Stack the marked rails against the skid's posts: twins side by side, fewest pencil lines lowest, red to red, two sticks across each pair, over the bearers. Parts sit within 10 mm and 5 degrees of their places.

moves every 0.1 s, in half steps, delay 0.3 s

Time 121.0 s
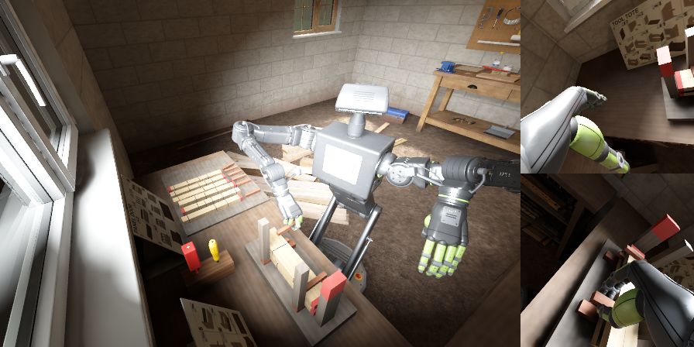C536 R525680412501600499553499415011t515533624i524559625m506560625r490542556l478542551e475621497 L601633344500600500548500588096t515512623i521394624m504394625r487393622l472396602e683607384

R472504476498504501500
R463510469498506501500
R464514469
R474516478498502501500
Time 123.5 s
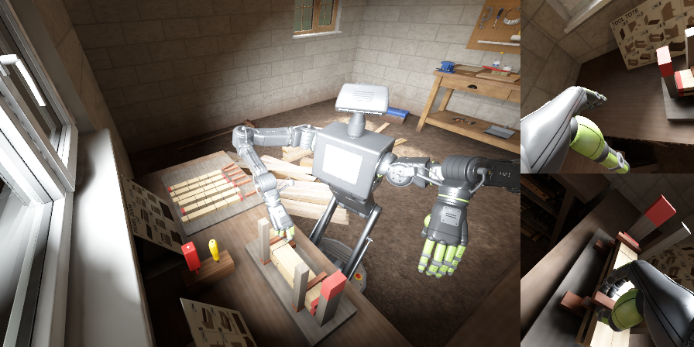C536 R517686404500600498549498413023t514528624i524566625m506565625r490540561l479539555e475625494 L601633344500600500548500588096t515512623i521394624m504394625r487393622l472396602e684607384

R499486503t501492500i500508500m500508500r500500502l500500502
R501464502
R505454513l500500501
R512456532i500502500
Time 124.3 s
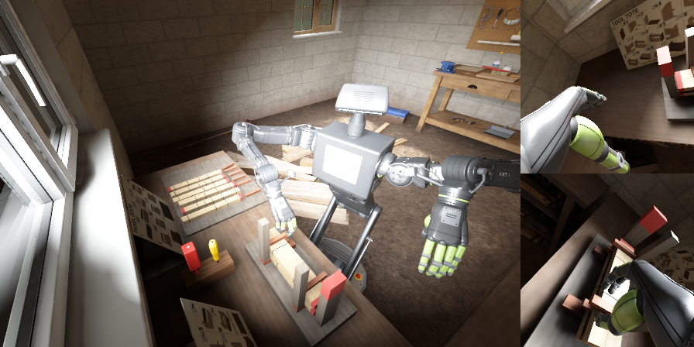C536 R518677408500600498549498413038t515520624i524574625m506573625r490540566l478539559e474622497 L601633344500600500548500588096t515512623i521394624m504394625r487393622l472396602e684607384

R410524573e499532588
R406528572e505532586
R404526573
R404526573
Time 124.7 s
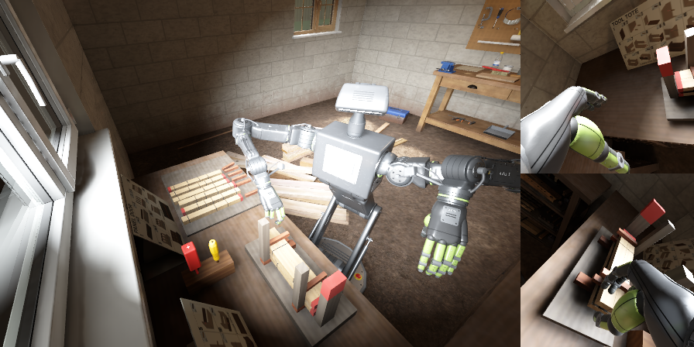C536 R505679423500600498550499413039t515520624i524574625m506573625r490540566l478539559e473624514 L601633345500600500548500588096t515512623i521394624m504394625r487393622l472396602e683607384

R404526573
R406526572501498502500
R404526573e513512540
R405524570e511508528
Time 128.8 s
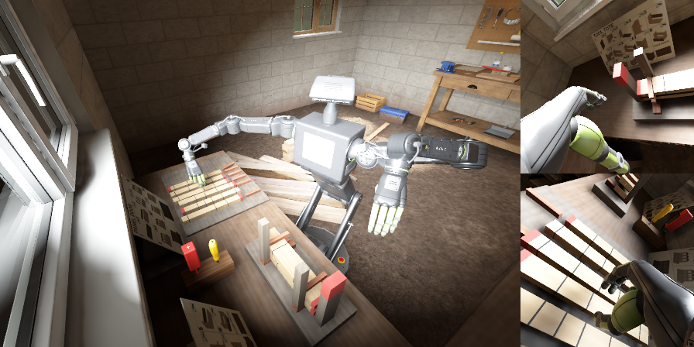C536 R408702510499600499552499415039t515520624i524574625m506573625r490540566l478539559e456640564 L582633375500600500548500588096t515512623i521394624m504394625r487393622l472396602e665607415

R503528501
R503522501
R503514501
R498510507
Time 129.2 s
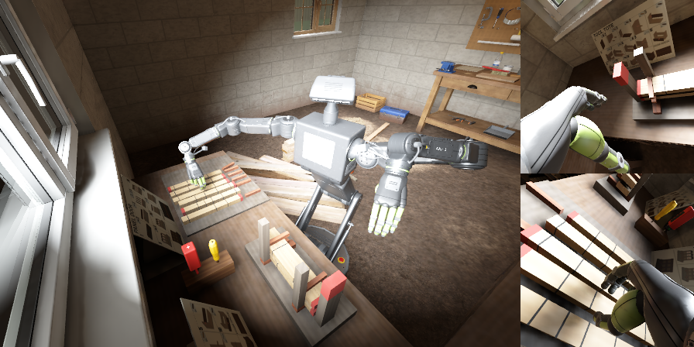C536 R408708510499600499552499415039t515520624i524574625m506573625r490540566l478539559e456643563 L582633375500600500548500588096t515512623i521394624m504394625r487393622l472396602e665607415

R494508513
R492512518
R491516521
R494516517502500499500t499497501
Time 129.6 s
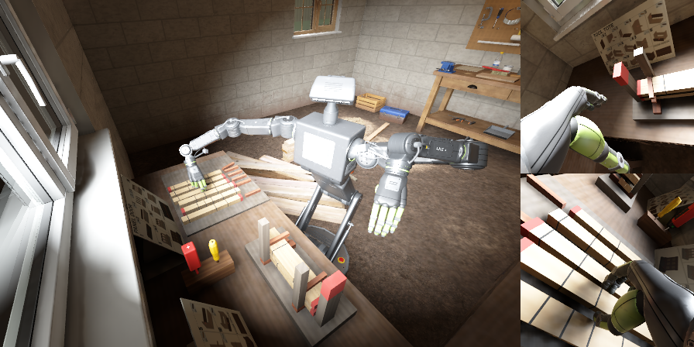C536 R408711510499600498552499415039t515520624i524574625m506574625r490540566l478539559e456644562 L582633375500600500548500588096t515512623i521394624m504394625r487393622l472396602e665607415

Rt499496501m500498500
Rt499496501i500498500
Rt499497501
Rt499496500
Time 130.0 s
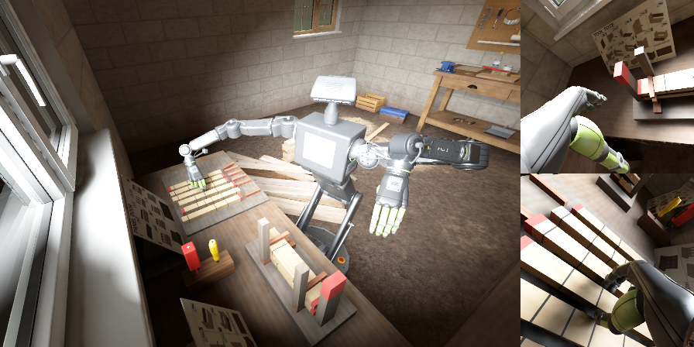C536 R407712513500600498552499415037t516523624i524575625m506575625r490540566l478539559e456646560 L583633375499600500548500588096t515512623i521394624m504394625r487393622l472396602e665607415

hold
hold
Ri500501500
R501498502
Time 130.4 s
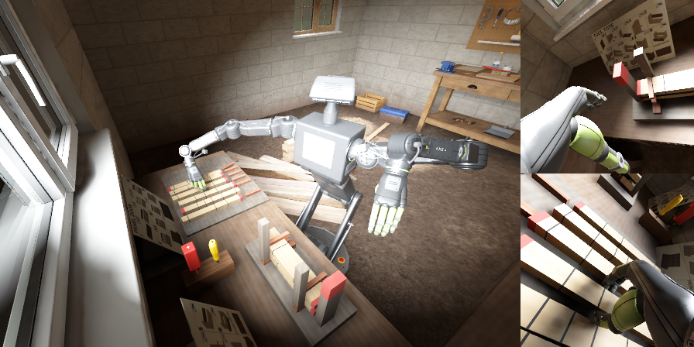C536 R406713513500600499552499415038t515520625i524573625m506573625r490540566l478539559e456646560 L582633375500600500548500588096t515512623i521394624m504394625r487393622l472396602e665607415

hold
Rt501500500
hold
Rt501506500i500494500m500494500
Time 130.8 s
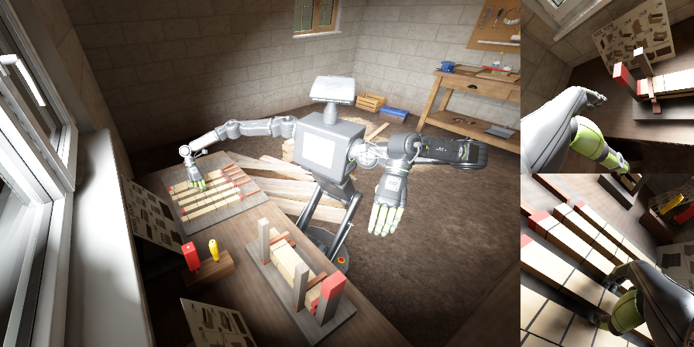C536 R406713513500600499552499415041t514518624i524574625m506573625r490540566l478539559e456646560 L582633375500600500548500588096t515512623i521394624m504394625r487393622l472396602e665607415

Rt500504500i500498500m500498500
R501500502t501517497i499492499m500493498r500501498l501500499
R501500502t502529491i498487497m499487495r500500497l501500497
Rt504539484i498481494m499482492
Rt504537485r500500497
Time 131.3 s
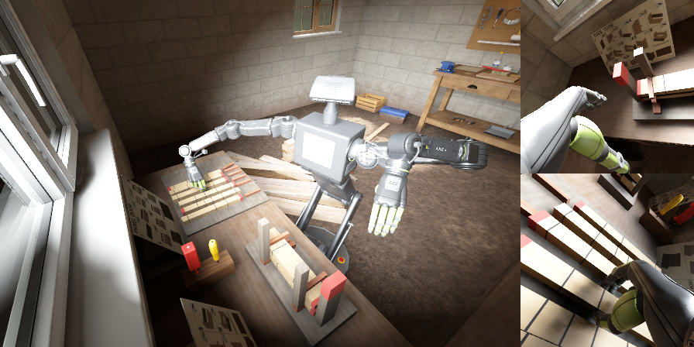C536 R406714513500600499552499415033t515522624i524571625m506571625r490540566l478539559e456646560 L582633375500600500548500588096t515512623i521394624m504394625r487393622l472396602e665607415

R502492499t504539484i498478493m499479492r500500497l500500498
R502466499l500500498
R504436499r500500497l501501498
R511418494500504500500t505539483l501501498
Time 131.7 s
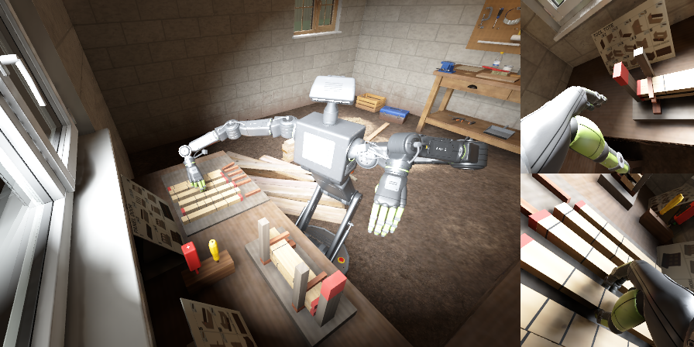C536 R406714513500600499552499415030t515525624i524570625m506570625r491540562l479539556e456646560 L582633375500600500548500588096t515512623i521394624m504394625r487393622l472396602e665607415

R520418486500510500500t505540483r500500497l500501498e508464538
R538430466500520500500e515464552
R559442448500530500500r499501498l500500498
R575444433500538500500
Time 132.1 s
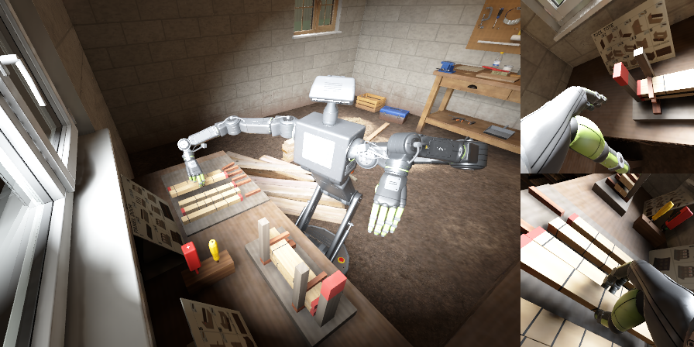C536 R407701512500600499550499414030t515524624i524569625m506569625r491540559l479540554e456642564 L582633375500600500548500588096t515512623i521394624m504394625r487393622l472396602e665607415

R583440426498542501500
R588442422497544499500t505539483i497480494r500502499l500501499
R590446421499546498500
R590452421499546498500
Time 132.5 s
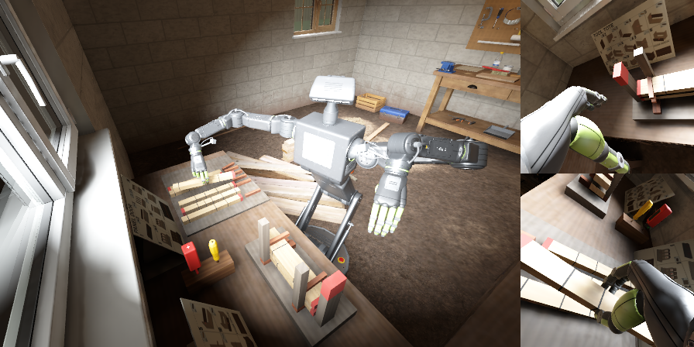C536 R422687499499600499525500403030t515524624i524569625m505569625r490541557l479540552e462635578 L582633375500600500548500588096t515512623i521394624m504394625r487393622l472396602e665607415

R593456418497548499500
R592464420499548498500e484474463
R592468420499548498500t503538484i498479493m500481492
R593470418499550498500
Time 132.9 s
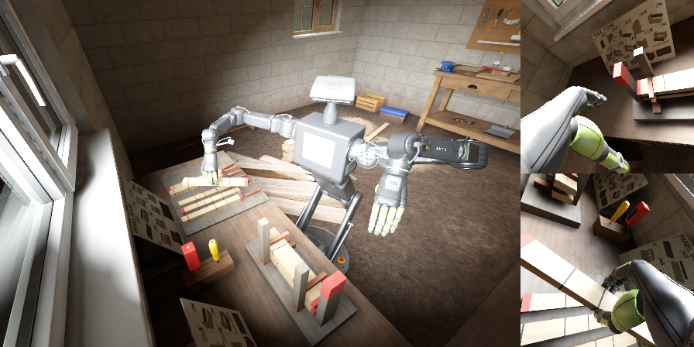C536 R439678484499600499495499400030t516525624i523569625m505569625r490542556l478541551e463634580 L582633375500600500548500588096t515512623i521394624m504394625r487393622l472396602e665607415

R592476416499550498500
R592482416498550501500
R592486416498550501500
R593492418499550498500e505452338
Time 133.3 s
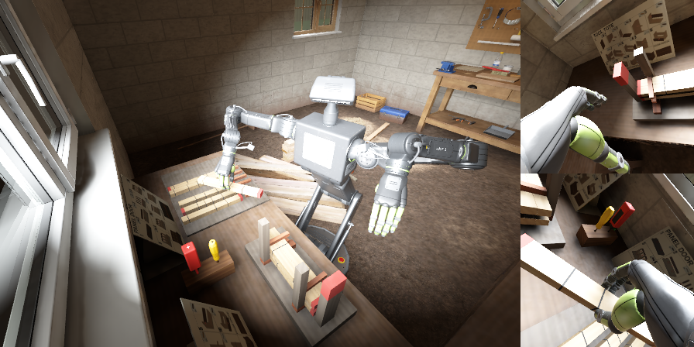C536 R462671464500600499456499410030t515525624i524569625m506569625r490542556l478541551e456626561 L582633375500600500548500588096t515512623i521394624m504394625r487393622l472396602e665607415

R593496418499550498500t503537485i497480494
R593500418500548500500
R590506423500546500500
R579506433497540499500e567490366
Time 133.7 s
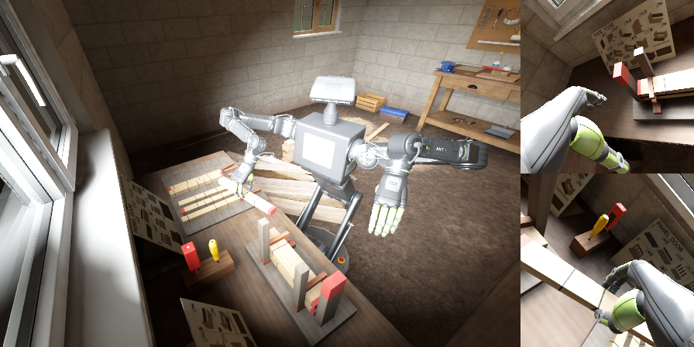C536 R482670445500600499427499432030t515525624i524569625m506569625r490542556l478541551e457616527 L582633375500600500548500588096t515512623i521394624m504394625r487393622l472396602e665607415

R566506447497534499500e562494397
R544502464498524501500e546498431
R524502480500514500500e531502458
R512500491499506498500
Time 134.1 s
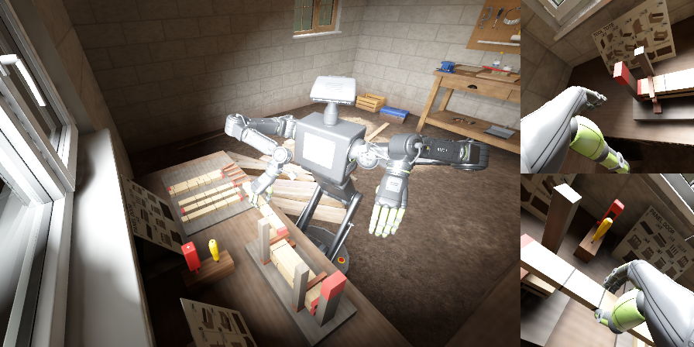C536 R497671431500600499411499455030t515525624i523569625m506569625r490542556l478541551e467614503 L582633374500600500548500588096t515512623i521394624m504394625r487393622l472396602e665607415

hold
hold
R500496504
B500501501
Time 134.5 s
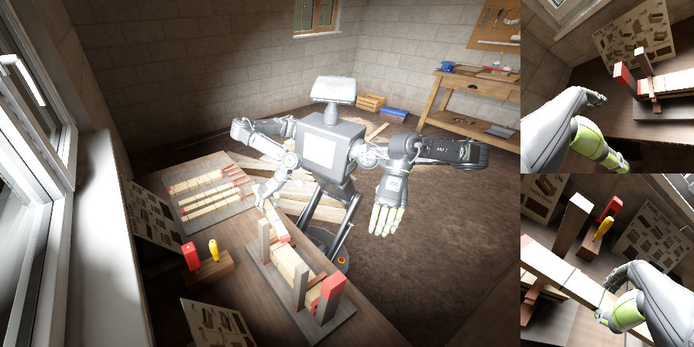C536 R503672427500600499407500463030t515525624i523569625m506569625r490542556l478541551e474614493 L582633375500600500548500588096t515512623i521394624m504394625r487393622l472396602e665607415

B503507507
B507520517
B511533528
B514542536
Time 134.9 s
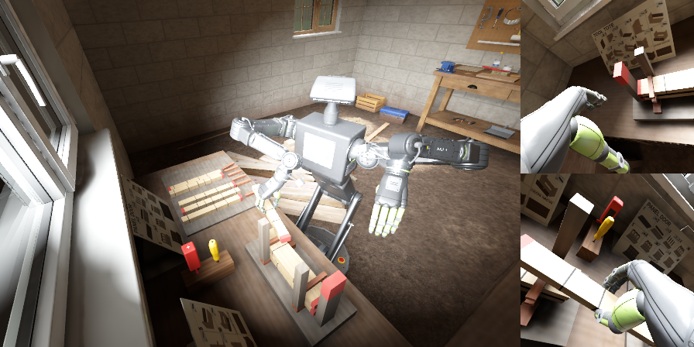C536 R503672427500600499407500463030t515525624i523569625m506569625r490542556l478541551e474614493 L582633375500600500548500588096t515512623i521394624m504394625r487393622l472396602e665607415

B515546540
B514544538
B512537532
R493494515498502501500 B508525522
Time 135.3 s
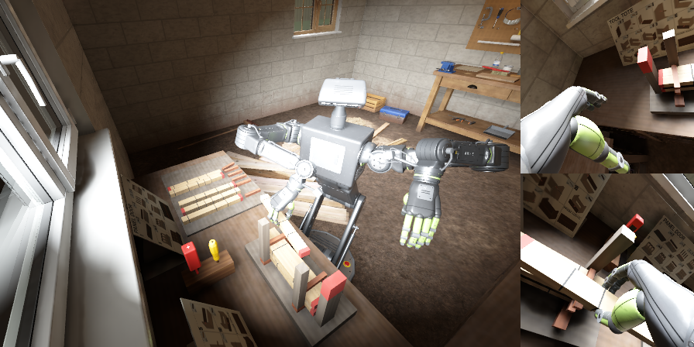C536 R518672406501600499411500455030t515525624i523569625m506569625r490542556l478541551e482614473 L602633362500600500540500592096t515512623i521394624m504394625r487393622l472396602e678607410

B503510510
hold
hold
hold
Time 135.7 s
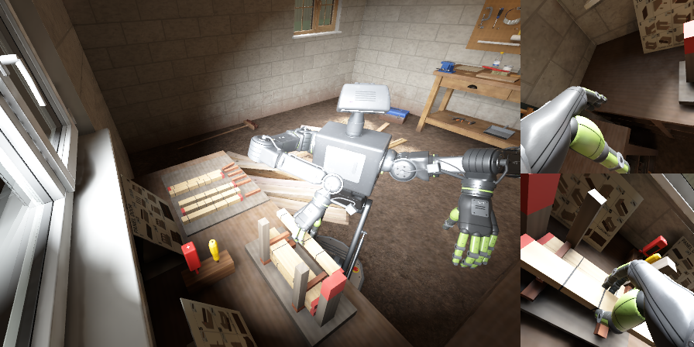C536 R536673388499600499415499448030t515525624i523569625m506569625r490542556l478541551e494614449 L623633350499600501532500595096t515512623i521394624m504394625r487393622l472396602e696607405

R508498493
hold
hold
hold
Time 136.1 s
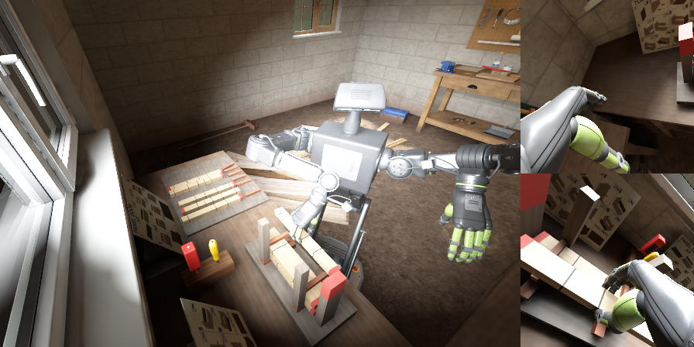C536 R533672390500600499414499448030t515525624i523569625m506569625r490542556l478541551e494614449 L621632353500600500532500595096t515512623i521394624m504394625r487393622l472396602e696606406

hold
hold
R483500489
R466502472
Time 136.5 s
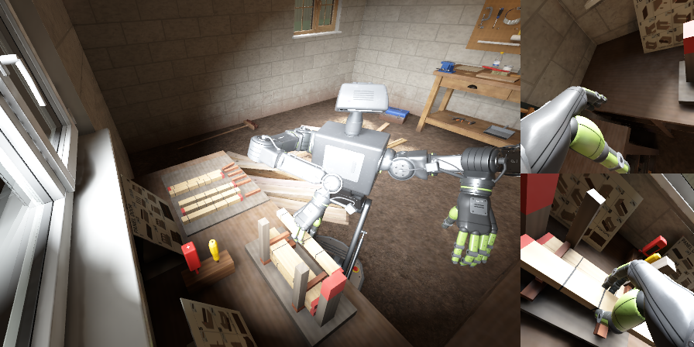C536 R535672389500600499415499448030t515525624i523569625m506569625r490542556l478541551e495614448 L622633351499600500532500595096t515512623i521394624m504394625r487393622l472396602e696607405

R453504462500498500500
R446506459
R447508462t502536485i499480493m500482493
R454512468500500500500
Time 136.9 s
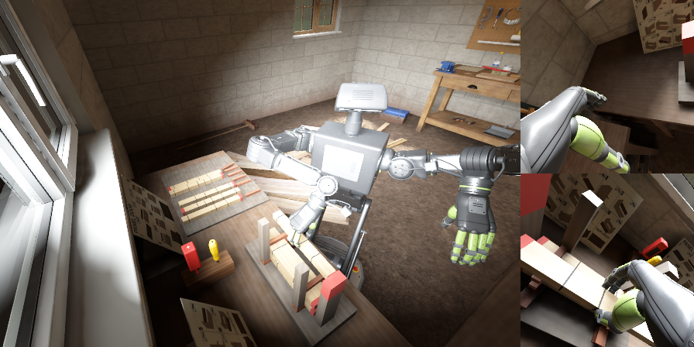C536 R528673383500600499415500448030t515525624i523569625m506569625r490542556l478541551e493616449 L622633351500600500532500595096t515512623i521394624m504394625r487393622l472396602e696607405

R470516477
R484516487e501506497
R494516496
R498514501
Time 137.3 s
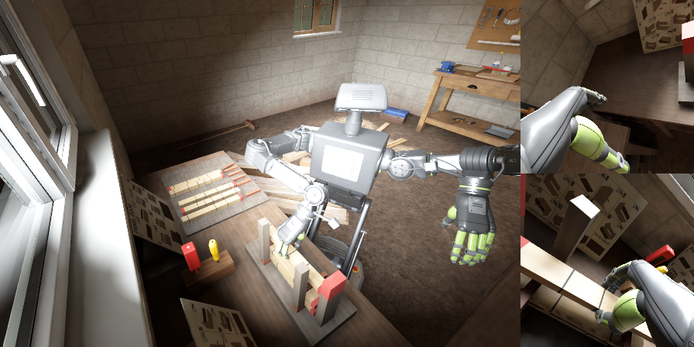C536 R519677376500600500415500447030t513524624i524568625m507569625r490542556l478541551e492620449 L622633352500600500532500595096t515512623i521394624m504394625r487393622l472396602e696607405

R499510503
R499502503498498501500t504537485i497482494
hold
hold
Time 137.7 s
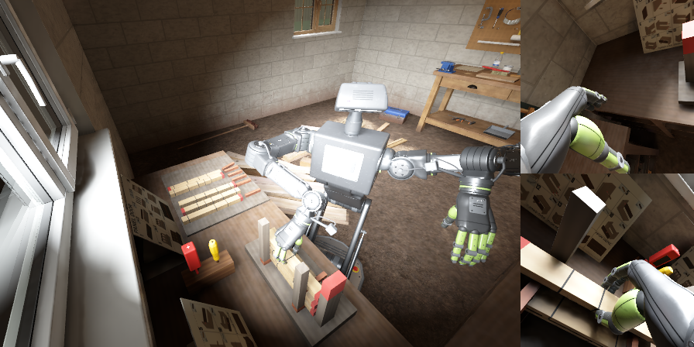C536 R518680375500600500415500448030t514524624i524568625m507569625r490542556l478541551e492621449 L622633352500600500532500595096t515512623i521394624m504394625r487393622l472396602e696607405

Rt503529490i499486496m499486495
R497498503t501510498i500495499m500495499
Rt500499500i500501500m500501500
R499498503500500500500t500497500i500503500m500503500
Rt500496500i500505500m500505500
Rt500493500i500508500m500508500r500500503l500500503
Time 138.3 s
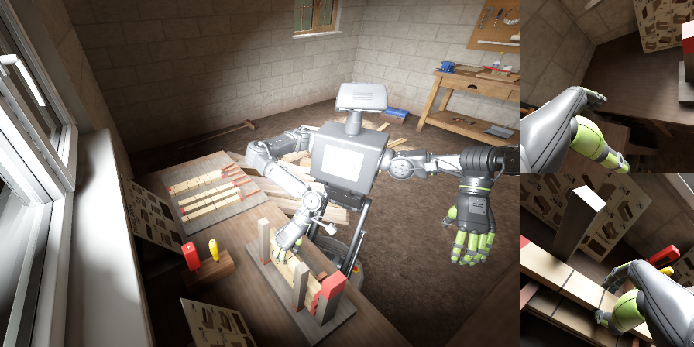C536 R518680375500600499415500447031t514523624i524569625m507569625r490542556l478541551e492621449 L622633352500600500532500595096t515512623i521394624m504394625r487393622l472396602e696607405

Rt501495500i500504500m500504500r500499504l500499503
R500494504t501498500r500500505l501498506
R500474504t501501500r500500504l500499504
R502454506t500502500r500500504l500500503
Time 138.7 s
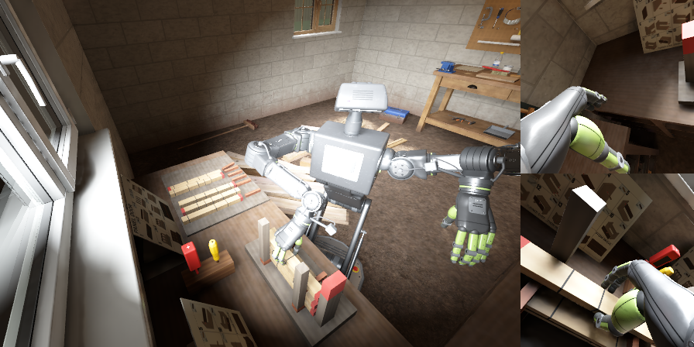C536 R518680375500600499415500447045t514516624i524576625m507577625r490542559l478541553e492621449 L622633352500600500532500595096t515512623i521394624m504394625r487393622l472396602e696607405

R517456521r500500502l500500502
R535468542r500500502
R544474558500494500500r500499502e495474515
R540476566500488500500l500500501
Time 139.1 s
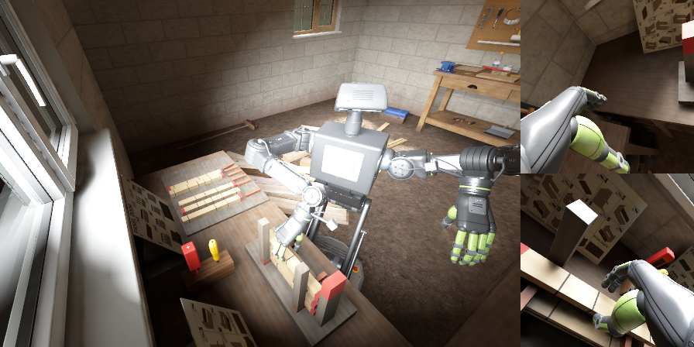C536 R518674375500600499415499447044t515517624i524576625m507576625r490542563l478540557e492619450 L622633352500600500532500595096t515512623i521394624m504394625r487393622l472396602e696607405

R522470569500474500500
R502460568502458499500r500499501
R483456562502448499500l501499501
R473456557502444499500
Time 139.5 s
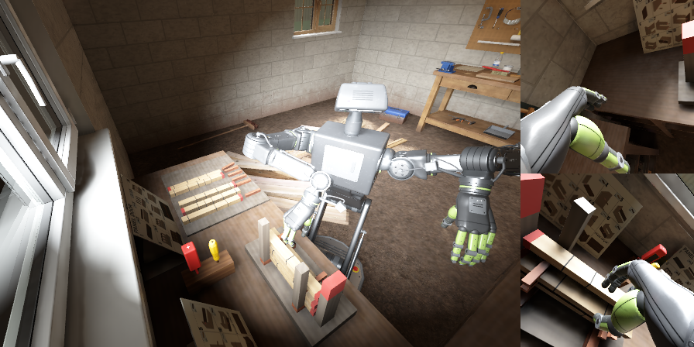C536 R527668389499600498421499438043t515518624i524576625m507576625r490541565l478540559e488612456 L622633352499600500532500595096t515512623i521394624m504394625r487393622l472396602e696607405

R462460557502444499500
R449464562499444498500e443516620
R428476570499444498500e445530643
R410490579500446500500
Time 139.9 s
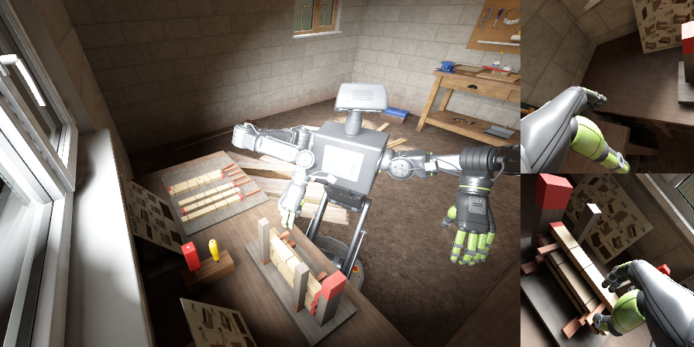C536 R523660401500600499448499415043t515518624i524576625m507576625r490540566l479539560e478611470 L622633352500600500532500595096t515512623i521394624m504394625r487393622l472396602e696607405

R400506579500454500500
R392514577500462500500
R391522574500468500500
R391526569501472502500
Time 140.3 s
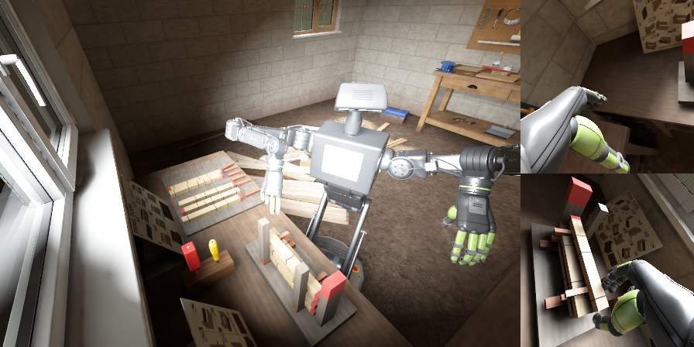C536 R504656418500600498489499401043t515518624i524576625m507576625r490540566l479539560e466621507 L622633352500600500532500595096t515512623i521394624m504394625r487393622l472396602e696607405

R393530567501476502500
R393532567501478502500
R391534567500478500500
R393534567500478500500
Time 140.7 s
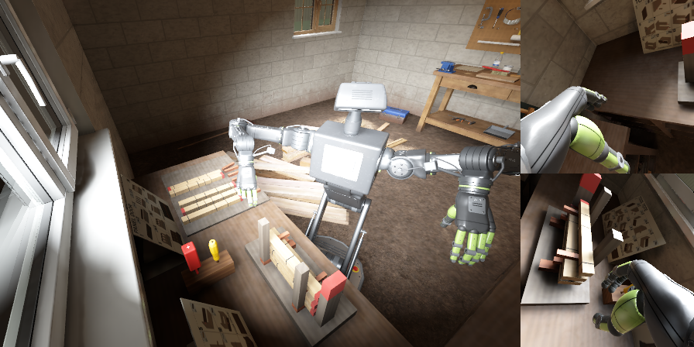C536 R483661431500600498508498400043t515518624i524576625m507576625r490540566l479539560e467629526 L622633352500600500532500595096t515512623i521394624m504394625r487393622l472396602e696607405

R395538568501478502500
R400540568501478502500
R403546571501478502500
R407550572501478502500
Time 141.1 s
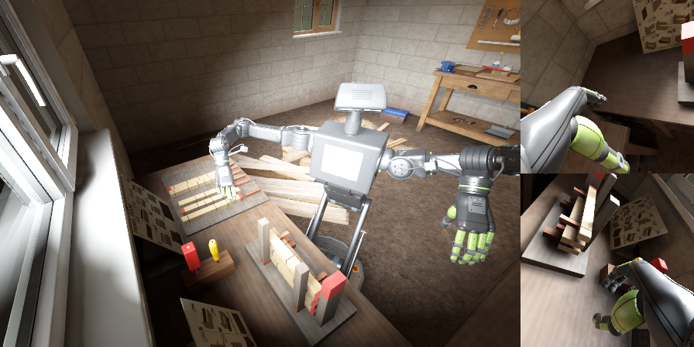C536 R459669445501600498523498403043t515518624i524576625m507576625r490540566l479539560e471634538 L622633352500600500532500595096t515512623i521394624m504394625r487393622l472396602e696607405

R421562575501478502500
R439572575501480502500
R460582569501482502500
R478584560501484502500
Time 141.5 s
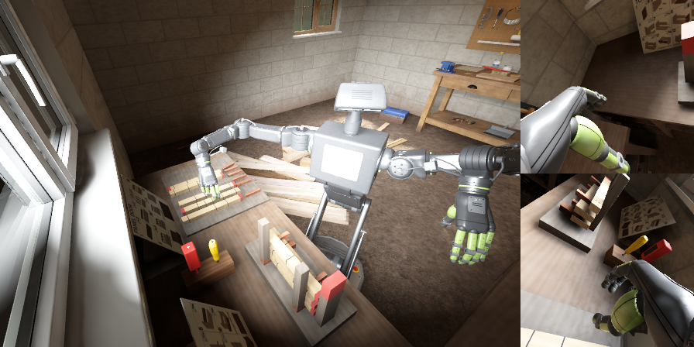C536 R438679460501600498539498408043t515518624i524576625m507576625r490540566l479539560e471636540 L622633352500600500532500595096t515512623i521394624m504394625r487393622l472396602e696607405

R493568537501490502500
R498544516501494502500
R501520504501496502500
hold
